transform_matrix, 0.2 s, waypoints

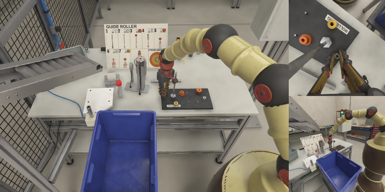R 733 -114 36, -1 1 -100, -4 100 1, 16. Base. Camera 94 448 976, 55 -36 -75, -56 -83 -1
matrix: -0.999 -0.036 -0.012 0.733 -0.036 0.999 0.006 -0.114 0.012 0.006 -1.000 0.036; gripper: 0.016
base: 0.000 0.000 0.000

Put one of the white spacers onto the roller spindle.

matrix: -0.999 0.051 -0.013 0.736 0.051 0.999 0.007 -0.121 0.013 0.006 -1.000 0.070; gripper: 0.000
